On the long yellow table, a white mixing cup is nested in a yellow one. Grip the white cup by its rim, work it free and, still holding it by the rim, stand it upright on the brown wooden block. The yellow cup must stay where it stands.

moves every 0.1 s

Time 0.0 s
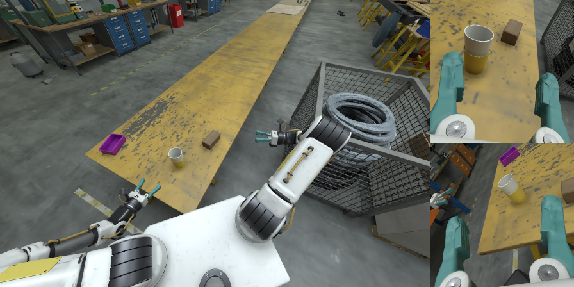C552 R548640370404514524528537589072e569573313 L422660317535518592593500464072e383585232

R500499499500500500460 L500499499
R493501499501500499500 L500502502e498508497
R483504498502500497500 L501507506501500500500e494521494
R471507497502499495500 L500512512503499499500e490532497
R461510497503499494500 L500516516503498499500e489536504
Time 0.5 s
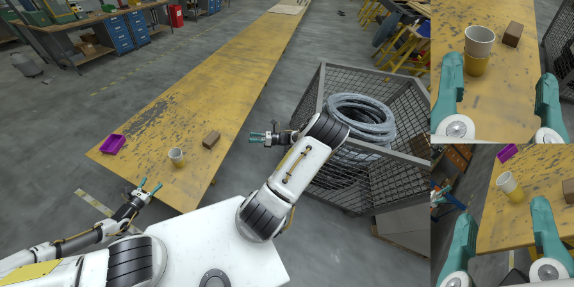C552 R539642370405518524529533590040e566571313 L423664322535515592594501465072e380593231

R455512497504499493500 L501519519503498499500
R452513497504499492500 L503520521503499499500e492539512
R451513497504499492500 L503521522504499499500e495546506
R450513497504498492500 L503521521504498499500e498544505
R452513496504499492500 L502520520503498498500
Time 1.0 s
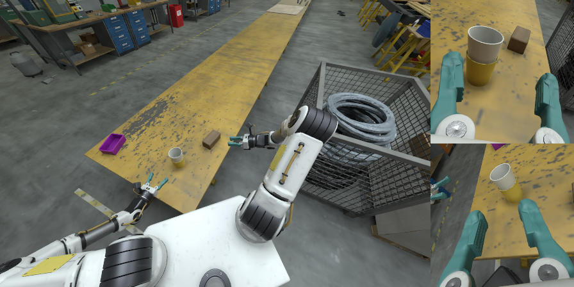C552 R513649369407530523530522593032e558567316 L424675333533508594594501467072e377615236

R452514496504499492500 L503520521503498498500
R452514497504499492500 L503521522504498499500
R451514497504499492500 L503521522504498499500
R451514497504499492500 L503520522503498499500e508531516
R451514497504499492500 L503519522503498499500e511534510
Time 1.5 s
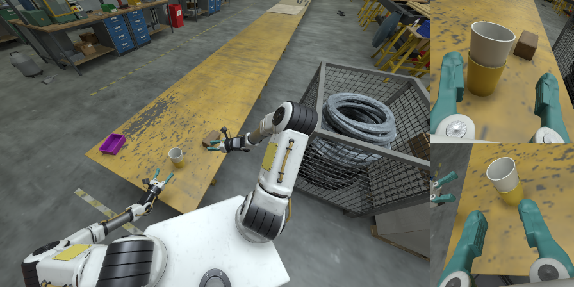C552 R486658368412541524530511595032e549567321 L426686346530501595595500470072e380632245

R452514497504499492500 L503519522504498499500e513532513
R451514497504499492500 L503519522504498499500e514529517
R452515498504500492500 L503517522503499499500e515527514
R452515499505500492500 L504516520502499499500e514523512
R452516498505499492500e448505507 L503512516e511516512
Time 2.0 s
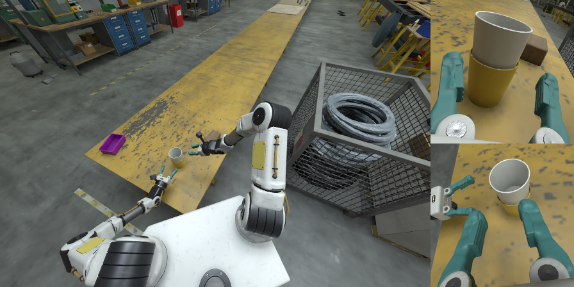C553 R460667367418552525529499596032e537572328 L428696357528495596596500472072e387647253

R452516499504499492500e428500498 L503508512e508509511
R454514500504500494500e433503493 L502505508
R459513500503500496500e451510495 L501502505
R469511501e465512497 L501500503
R477510502e472512497
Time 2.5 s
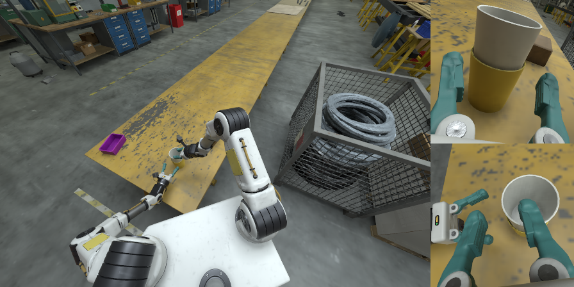C552 R439675367422557526527493596032e509576327 L429699361528495596596500472072e390650257

R484508502e479510497
R491505502501501500500e486507497
R496502501e492504498
Re496502499
hold
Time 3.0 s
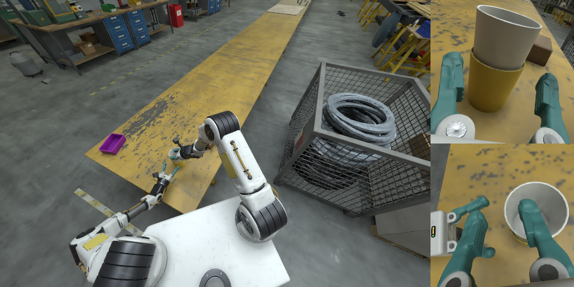C552 R435677367423557527527492596032e502579325 L428698361528495596596500472072e390650257

hold
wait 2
R502498500 L502499499
L502498499
R502498499
hold
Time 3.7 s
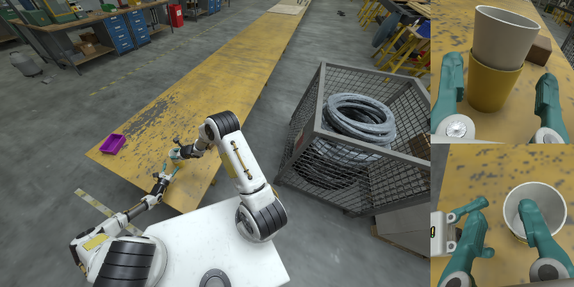C553 R435677367423557527527492596032e502578325 L429698361528495596596500472072e390650257

L501499499
hold
R500502500 L502499503
R498505500e494506501 L504500510
R497508501e490509500 L506501517
R496510502e489511500 L507501521
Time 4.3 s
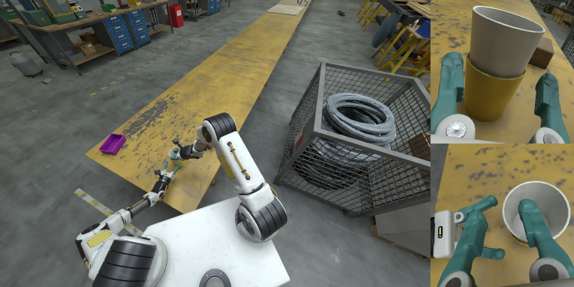C552 R434680368423557527527492596032e500581325 L430699367528495596596500472072e392651260

R496511502e490512500 L507501520
R496511501e490512500 L507501518
R497511501e490512500 L505500514
R497512501e490513500 L504500510
R497512501e490514500 L503500506
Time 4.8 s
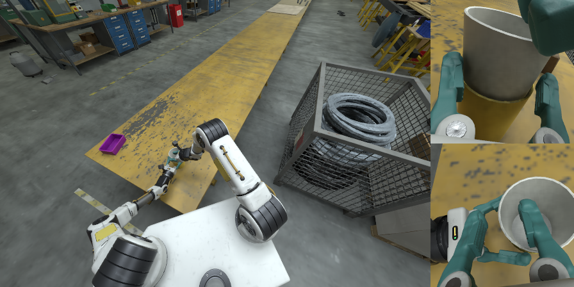C553 R431686369423557527527492596032e494587325 L433700375528495596596500472072e396653267

R497512500e490513499 L502499504
R497511501e491512499 L501500502
R498509500e492512499 L501503500
R499507500e493509498 L501505500
R499506500e493508497 L502507500
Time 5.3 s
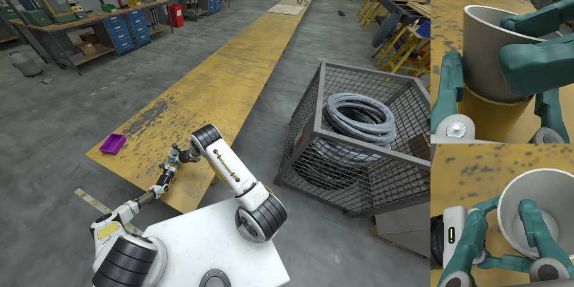C552 R429692370422557527527492596032e490593325 L433700377528494596596500472072e397654270

R500504500e493506497 L502510500
R500503501e494505497 L502513500
Re496502497 L502514500
hold
hold
L501513500496500500500
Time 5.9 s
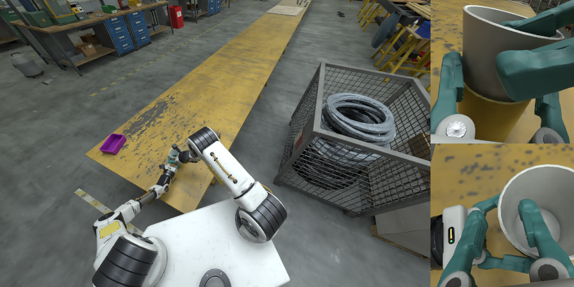C552 R429693371423557527527492596032e487594325 L432700378527491596596501473072e398655272

hold
hold
R499501503
R499502504
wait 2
L502513500
hold
R500500502499500500468
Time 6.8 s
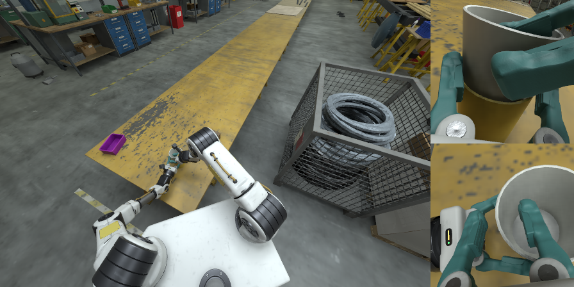C552 R429693371423557527527492596032e487595325 L432700378527491596596501473072e398655272

hold
hold
hold
hold
R500500503
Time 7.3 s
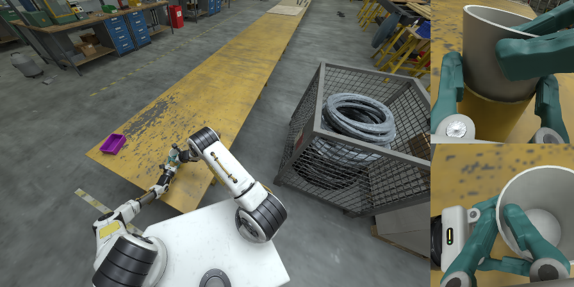C552 R429693371422558525526493596004e487595325 L433700378528491596596501472072e398654272

R500500502502502500500 L501513500
R500500500504502500500e492498492
R499499499505502499500
R499499498505502499500e488497488
R500498499
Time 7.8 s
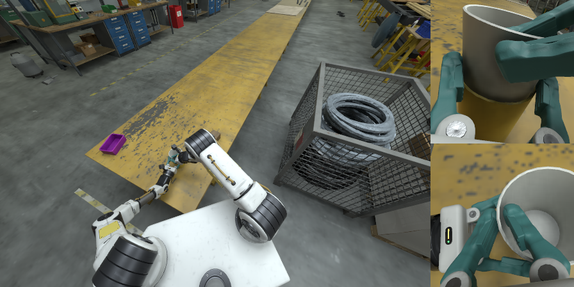C552 R428693370422557528526489596004e485595323 L433700377529491595596501471072e397654272

R500496502499502500500e495497494
R501495504497502501500e497497496
R501494504498502501500e496497495
R500494502501502500500e494496493 L501513500
R500494499505501499500e491495489
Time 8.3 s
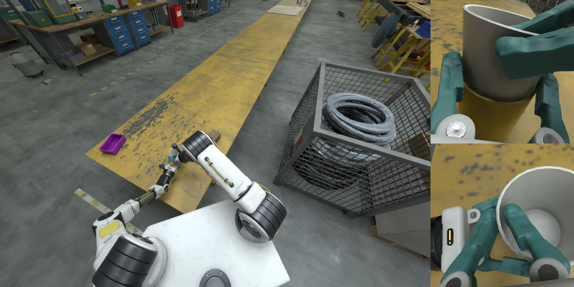C552 R429693371423558527527492596004e483596321 L433700377529491595596501471072e398654272

R499494497507501499500e489496487
R499496495506500499500e489498487
R499495497502500500500
R500493500498500502500
R501492502496500502500
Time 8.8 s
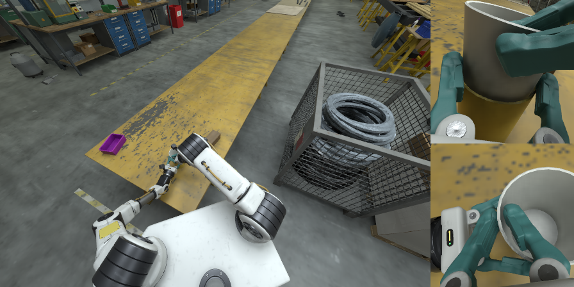C552 R429692371423558529528490595004e480595317 L433700377528491596596501472072e398654271

R501492502497500502500
R500493501
R499493498504500500500
R499493496506500500500
R498494495505499500500e493496490
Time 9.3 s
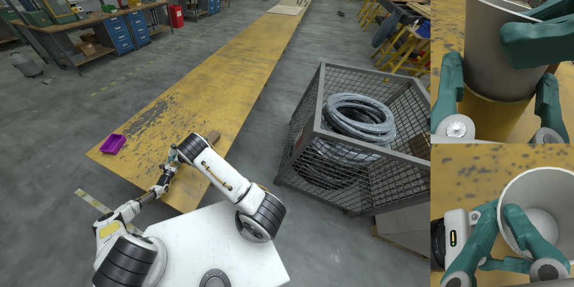C552 R429691370424557530528487595004e480594317 L432700377528491596596501472072e398655271

R499494498502499500500e494498492
R499493500499499501500e497497495
R500491502497499502500e500496498
R500489502e502493499
R500486502499500501500
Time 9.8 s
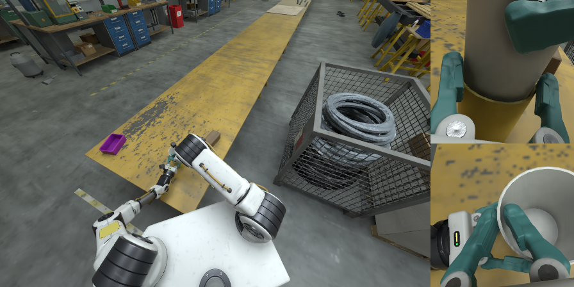C552 R429688371423558528528491596004e478593315 L432700377527491596596501473072e398655271

R500483502499500502500
R501476501
R501475501499499501500
R500478501
R501489502499500500500
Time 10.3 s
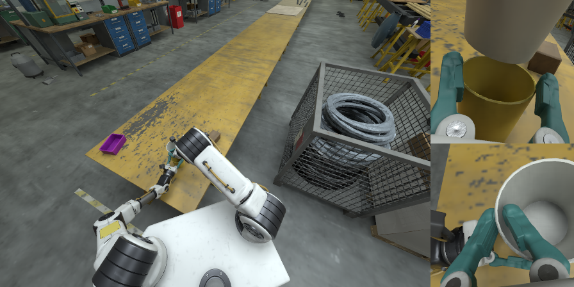C552 R429677372422557527528493596002e481585314 L432700378527491596596501473072e398655272

R500494502
R499501502
hold
hold
hold
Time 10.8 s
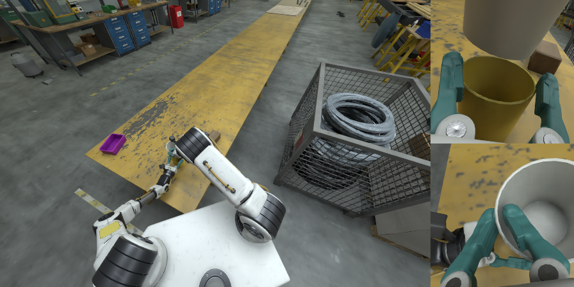C552 R429677372422557527528493596002e481584314 L432700378527491596596501473072e398655272

R508500510499503500500 L501506499498500500500
R516499519498507500500 L501499498500500500500
R525498528497510500500 L500497498
R531497532497513500500 L500496495
R536497535497515500500 L499496486
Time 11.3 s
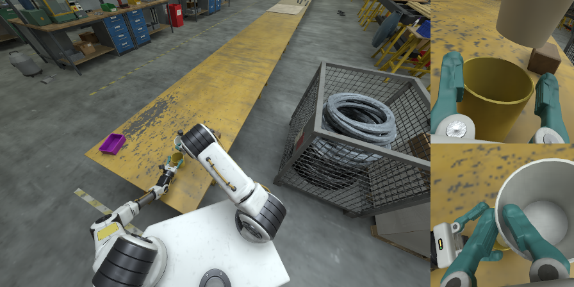C553 R440677383428559536543498590002e485584315 L433699374527491596596501473072e397654268

R538498536497516500500 L495497476499500500500
R537500536497515500500 L492496468498500500500
R537501538497516500500 L490494462498500500500
R537503538497516500500 L489489461498501500500
R538504538497516500500 L490483463
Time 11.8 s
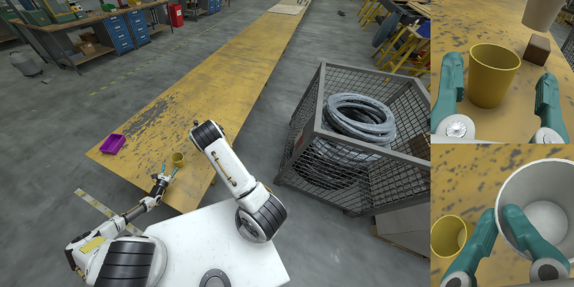C553 R460678404440561552567503574002e491587323 L428696357527495596596500473072e389649254

R538506537497516500500 L493477472499501500500
R537508536497515500500 L496475482499500500500
R534512533497513500500 L499479490
R530514528498510500500 L500484495
R523515521 L500491498
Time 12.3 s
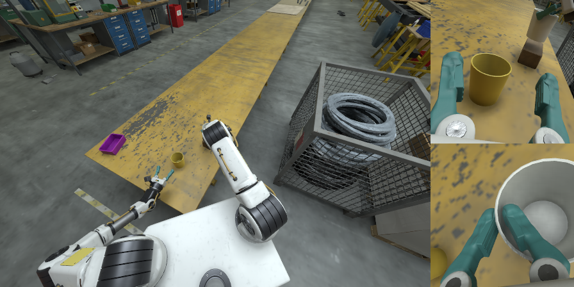C553 R477684421453564560582507557002e499596331 L425686350527497596596500473072e384641243

R516515515500502500500
R509515509
R505514504
R503511500
R501508498
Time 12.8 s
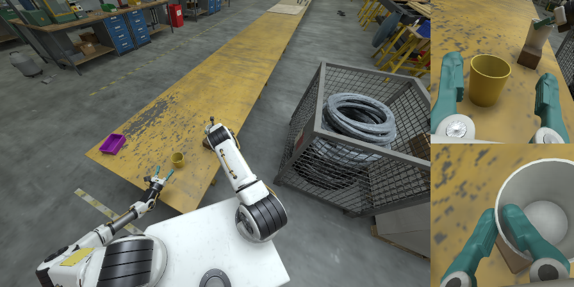C553 R481691425453564561583507556002e502605335 L425685349527496596596500473072e383641243

R500505498
R500503499
hold
R501503499
hold
hold
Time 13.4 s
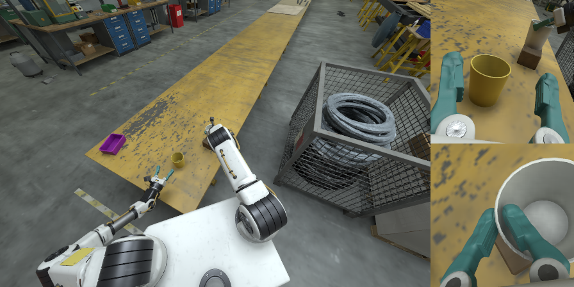C552 R481692426453564561582507556002e503606335 L425686350527496596596500473072e383641243

R501503499500500500534
hold
hold
R500503499
R500499499500500500500
hold
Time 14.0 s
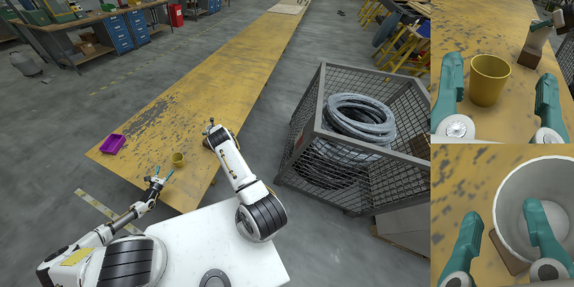C553 R481693425454564561582507556040e502607335 L425685350527496596596500473072e383641243

R501497498
R502493497
R503487496
R506479492
R510474488
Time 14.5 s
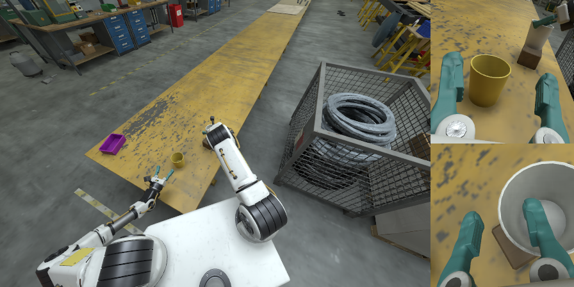C553 R482688423454564561583507556040e502601334 L425686349527496596596500473072e383641243

R513473483
R515475480e503468492
R515479480
R515483481
R512489485
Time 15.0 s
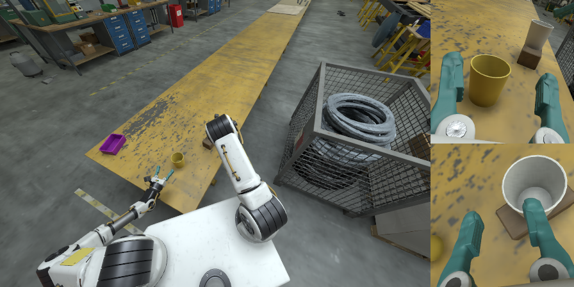C552 R489676414454564561583506556040e502585329 L425686350527496596596500473072e383641243

R509493489
R505497494
L501499499
hold
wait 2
R501499498
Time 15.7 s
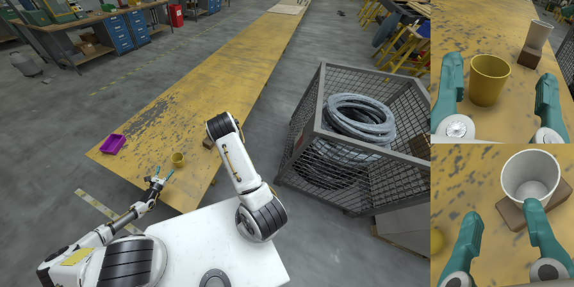C553 R491674411454564561583507556040e502583328 L426686350527496596596500473072e384641243

R501498497
R501498497
R501498497
R501499498
hold
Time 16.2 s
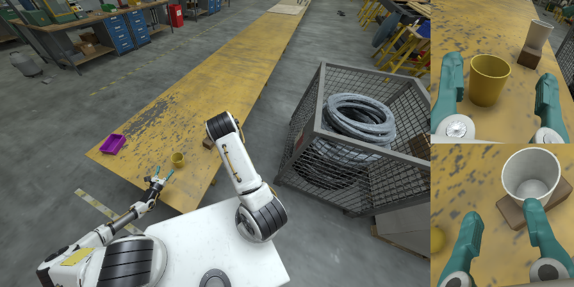C552 R491674411454564561583507556040e502582328 L425686350527496596596500473072e384641243

hold
hold
hold
hold
hold
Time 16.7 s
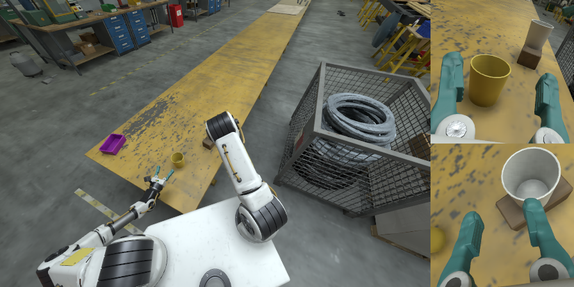C553 R491674411454564561583507556040e502582328 L425686350527496596596500473072e383641243

done
